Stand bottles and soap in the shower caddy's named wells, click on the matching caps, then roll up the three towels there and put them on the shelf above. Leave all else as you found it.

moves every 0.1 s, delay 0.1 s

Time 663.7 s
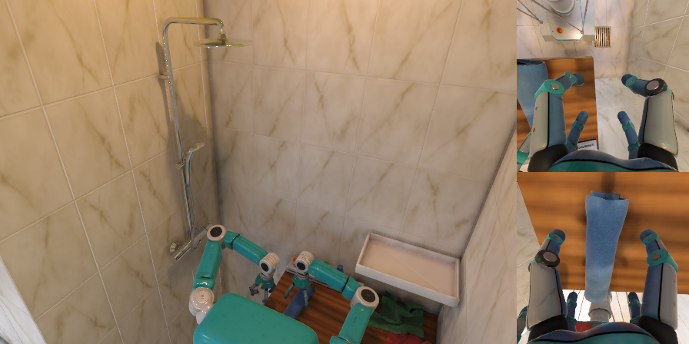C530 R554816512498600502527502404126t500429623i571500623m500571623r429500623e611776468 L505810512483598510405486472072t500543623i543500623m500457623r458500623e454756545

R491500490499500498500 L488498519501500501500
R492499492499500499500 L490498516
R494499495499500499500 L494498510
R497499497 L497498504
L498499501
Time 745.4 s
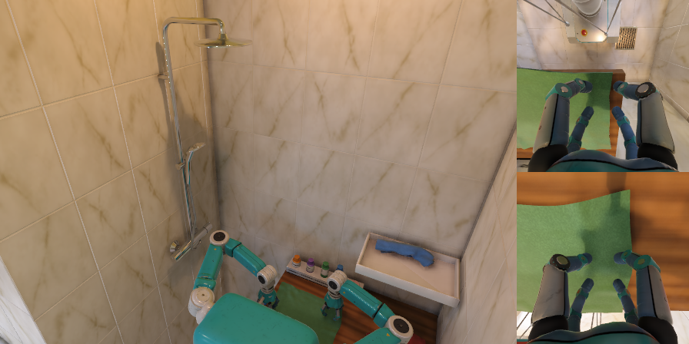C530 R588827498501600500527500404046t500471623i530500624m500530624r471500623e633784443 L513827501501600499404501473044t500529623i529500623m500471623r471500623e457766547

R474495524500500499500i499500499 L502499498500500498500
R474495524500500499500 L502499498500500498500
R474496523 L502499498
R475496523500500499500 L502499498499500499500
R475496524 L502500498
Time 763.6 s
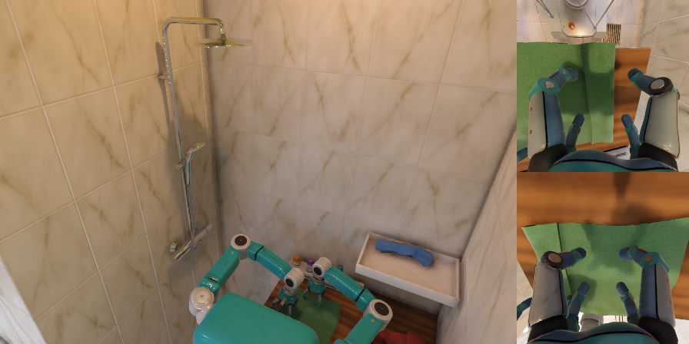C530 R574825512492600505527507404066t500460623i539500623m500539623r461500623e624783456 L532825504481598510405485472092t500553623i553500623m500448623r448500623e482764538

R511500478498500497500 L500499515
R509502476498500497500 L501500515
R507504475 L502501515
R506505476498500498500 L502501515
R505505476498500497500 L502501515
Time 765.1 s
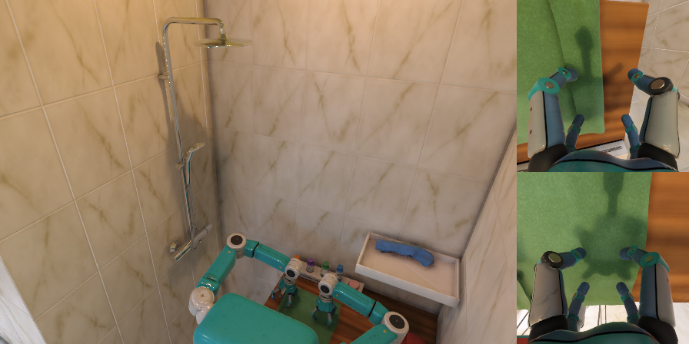C530 R580830491501600500527500404066t500460623i539500623m500539623r461500623e633785444 L533827518481598510405485472092t500553623i553500623m500448623r448500623e478766540

R499509500 L500508500
R499510500 L500509500
R499509499 L499509499
R500507499 L499506499
R500505499 L500504499
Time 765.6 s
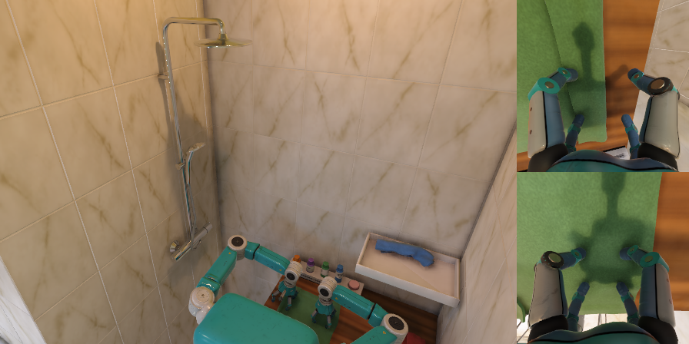C530 R580835491501600500528500404066t500460623i539500623m500539623r461500623e633788443 L533832518481598510405485472092t500553623i553500623m500447623r448500623e478769541

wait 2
R500501500
Ri501500500
Lm500499500
R501501499 L498499500
R502501498 L497499501
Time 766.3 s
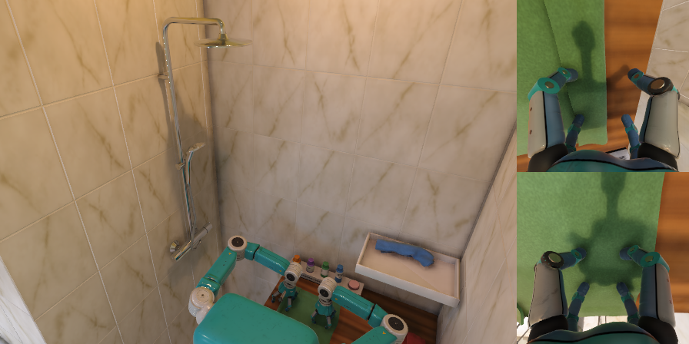C530 R580835491501600500528500404066t500460623i539500623m500540623r460500623e633788443 L533833518482598510405485472092t500553623i552500623m500447623r448500623e478769541

R503501498 L495499502
R504501497i501500501 L494500503i501500501
R505501497m500501501 L493500503
R505501496i502500501 L493499503
R505501496m500502501 L495499502
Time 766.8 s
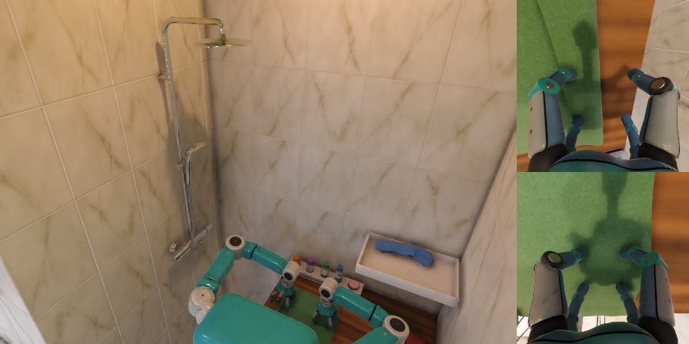C530 R582835491500600500528500404064t500460623i538500623m500538623r459500623e634788442 L530833519482598510405485472093t500553623i554500624m500446623r448500623e475769542

R504501497m500503501 L497499502i499500500m500501500
Ri503500500m500504501 L498499501
Rt500501500r502500500 Lm500501500
Li498500500
Ri504500500m500505500 Li498500499
R502501498 Lm500502500
R504501497 L498500500
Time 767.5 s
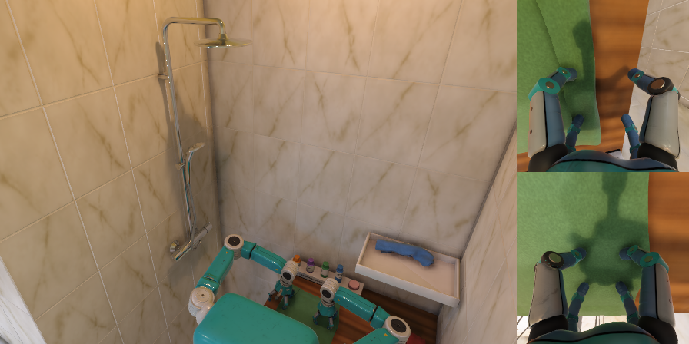C530 R582835490500600500528500404064t500460623i539500623m500538623r460500623e634788441 L530833520482598510405485472093t500553623i553500623m500446623r448500623e474769542

R505501497m500505501 L497499501
R504501497
Rt500500499
Rr501500500 Li499500501
hold
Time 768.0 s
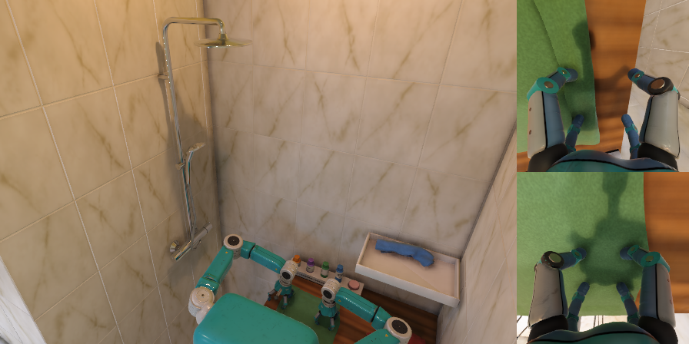C530 R583835490500600500528500404066t500460622i540500623m500540623r461500623e635787440 L529833520482598510405485472093t500553623i553500623m500447623r448500623e473769543

R501500499t500504501i497500501m500498501r505500500 Lt500496500i494500501m500506501r504500500
R501496499t500511500i489500500m500490500r511500500 L500497499500500499500t500488500i488500500m500513500r512500500
R500490500t500506499i491500498m500490498r510500498 L500494499i488500500r512500500
R497483505t500512496i481500494m500480494r519500494 L499490499500500499500t500492500i488500500m500512500r512500500
R493479511t500516495i476500491m500475491r524500491 L499487497499500498500t500495500i488500500m500512500r512500500
R490483518t500500502i501500502m500501502r499500502 L498488495499500497500t500489500i488500500m500512500r512500500
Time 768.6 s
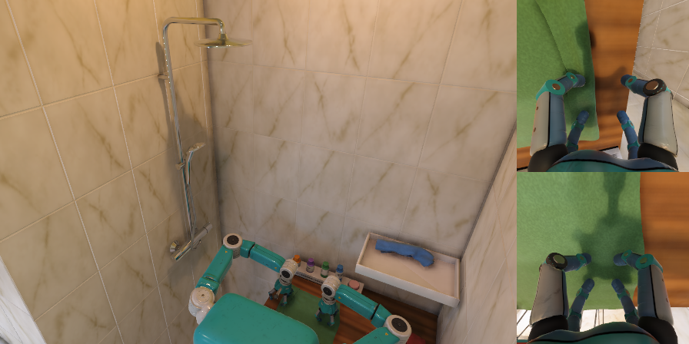C530 R582830492501600500527500404031t500476620i521500619m500520619r481500619e633784443 L529829520484598509405487472065t500540623i538500623m500462623r462500623e472767543

R488489523500500499500t500497502i503500503m500503503r496500503 L497490492498500497500t500488500i495500500m500505500r505500500e495493501
R487493525499500499500t500493503i511500505m500512505r488500505 L496492490498500497500t500494500i495500500m500505500r505500500
R486493525499500499500r493500502 L495494489498500497500i497500499r503500499
R486493525500500499500 L494497488498500497500t500496499i491500498m500509498r509500498
R487493525500500498500 L495497487498500497500t500498500i498500500m500502500r502500500
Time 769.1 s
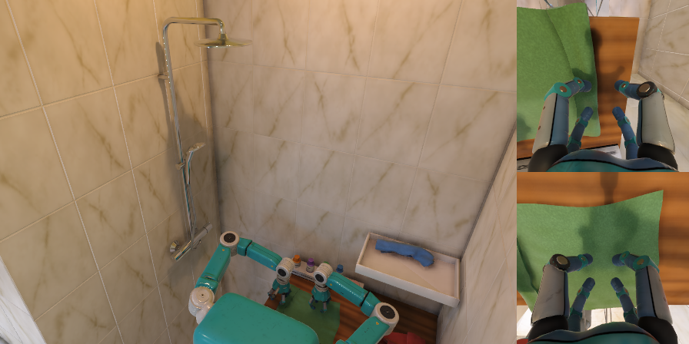C530 R576825506502600499527498404042t500472623i527500623m500528623r472500623e624782455 L527826515489599506404491473046t500530623i528500623m500471623r472500623e469765544

R486494524 L495497487498500497500t500494499i494500499m500506499r506500499
R484495524500500499500 L495497487498500496500t500500501i502500501m500498501r498500501
R481498523500500498500 L494497488498500496500t500501500
R479500521499500498500 L494497488498500497500
R479501520499500498500 L495497487498500497500
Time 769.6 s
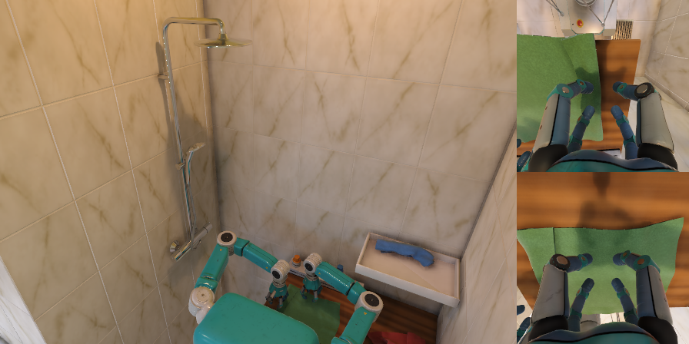C530 R566824520505600497527495404043t500471623i528500623m500528623r472500623e612780467 L524825508496600502404497473043t500529623i528500623m500472623r473500623e465765545

R479501519500500498500 L496497487498500497500i501500500r499500500
R479502519500500497500 L495498488498500496500
R478501520499500497500 L495500488498500496500
R478501520499500498500 L496502487498500495500
R479501520500500498500 L497503487497500495500
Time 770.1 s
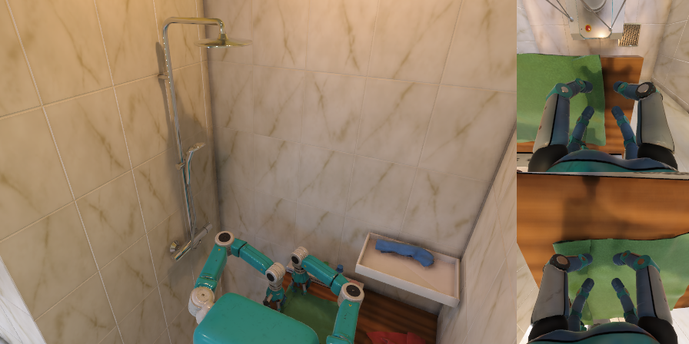C530 R556826530509599495527492404043t500471623i528500623m500528623r472500623e595778476 L522826502503600499404503473043t500529623i528500623m500472623r472500623e463767546

R479501520500500498500 L497503488497500494500
R479501519499500498500 L497503489497500494500
R483500515 L497502490497500496500
R489500510500500499500 L498501493498500497500
R495500505 L499500496
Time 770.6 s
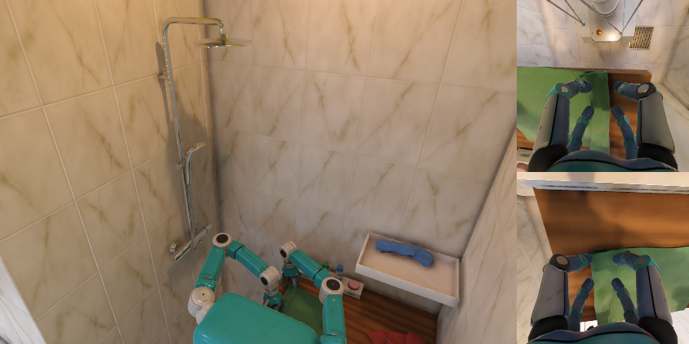C530 R547827539512599493527490404043t500471623i528500623m500528623r472500623e578776481 L521827497512599494404509473043t500529623i528500623m500472623r472500623e460770547

hold
hold
R500498499
hold
R499501499 L500501499
R498504498 L500504498
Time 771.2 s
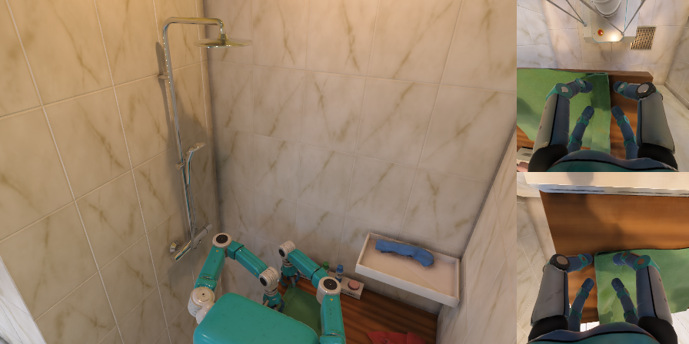C530 R547827540512599493527490404043t500471623i528500623m500528623r472500623e577776481 L521828496512599493404510473043t500529623i528500623m500472623r472500623e460770547

R497507497 L500508498
R497510496 L500510498
R498512497 L501511498e503505500
R499511498 L501511498
R500508499 L500509499
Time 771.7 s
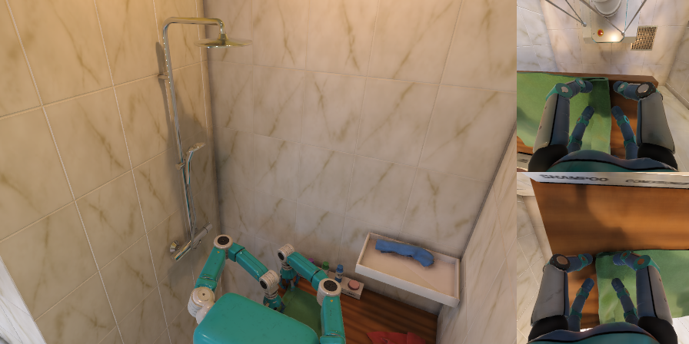C530 R546833539512599493527490404043t500471623i528500623m500528623r472500623e578780481 L522834496512599493404510473043t500529623i528500623m500472623r472500623e461773547

R500505499 L500505499
L499502499
hold
hold
Ri501500500
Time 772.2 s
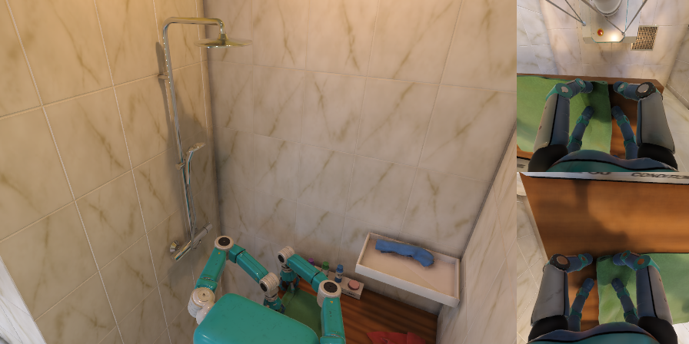C530 R546835539512599493527490404043t500471623i528500623m500528623r472500623e578781481 L521835496512599493404510473044t500529623i528500623m500472623r472500623e461774547

Li501500500m500504501r503500501
hold
Ri501500501m500501500 Lr503500501
L500500499m500504501r503500501
Lr504500501
hold
Ri501500500 Lm500504500r504500500
Lm500504500r504500500
hold
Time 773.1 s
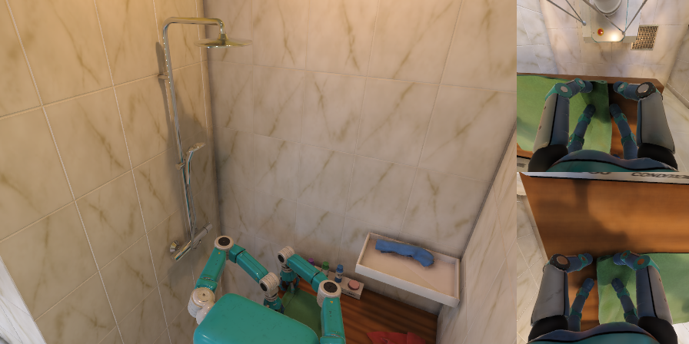C530 R546835539512599493527490404043t500471623i528500623m500528623r472500623e578781481 L522835496512599494404510473040t500529623i529500623m500475625r478500625e461774547

Lm500504500r504500500
hold
Rm500502501 Lm500504500r504500500
Lm500504500
Rm500496501r504500501 Lr504500500
Rm500496501 Lm500504500r505500499
Rm500496501r504500501 Lm500505500r505500499
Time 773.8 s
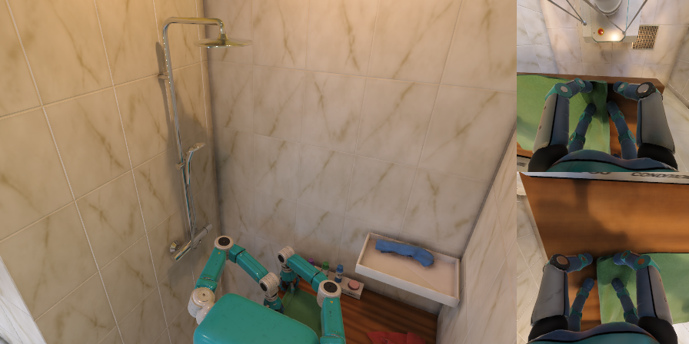C530 R546835538512599493527490404042t500471623i529500623m500527624r474500624e578781481 L522835496513599494404511473039t500529623i529500623m500476626r484500625e461774547

Rm500496501r504500501 Lr506500498
Rm500496501r504500501 Lm500506499r506500498
R499500500r504500500 Lr506500498
Rr504500500 Lm500507498r505500498
Rm500496500r504500500 Lr505500498
Rr504500500 Lr505500498
Rm500496500r504500500 Lm500506499r504500499
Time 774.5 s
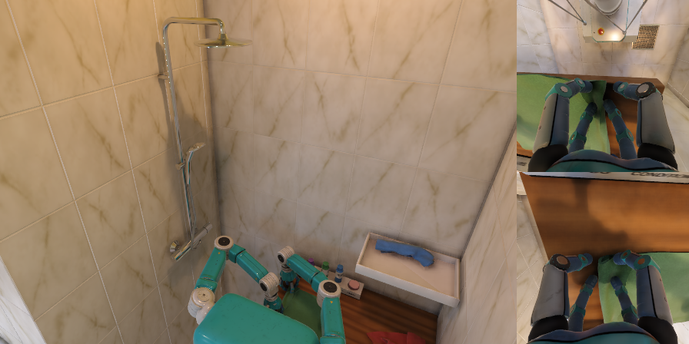C530 R546834538512599493527490404040t500471623i529500623m500525626r481500625e578781481 L522835496513599494404511473036t500529623i529500623m500479626r492500623e461774547

Rm500496500r504500500
R500501500m500495500r505500500
Rr505500499 Lm500506498
Rm500494499r506500498 Lm500507498
Rm500494499r506500498
Rm500494499r506500498
